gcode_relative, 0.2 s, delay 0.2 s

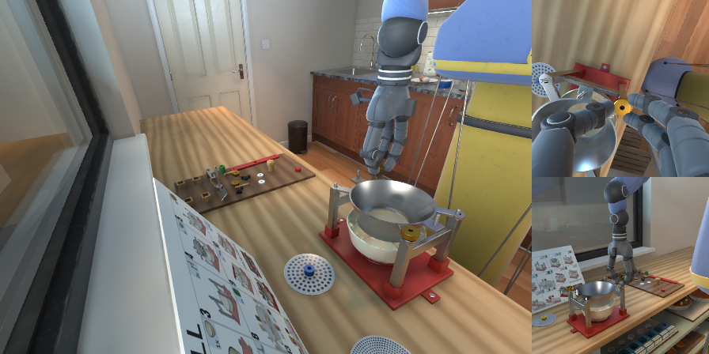R 540 -50 177, 0 0 -100, -99 -13 0, 15, tips 0 -20 176, 15 20 177, -15 15 177. Base. Camera 1030 261 455, -44 -75 -49, -84 54 -6

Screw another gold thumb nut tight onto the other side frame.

G91 G1 X-0.6 Y-1.1 Z-0.2 A-0.2 B0.0 C-21.1 S0.2
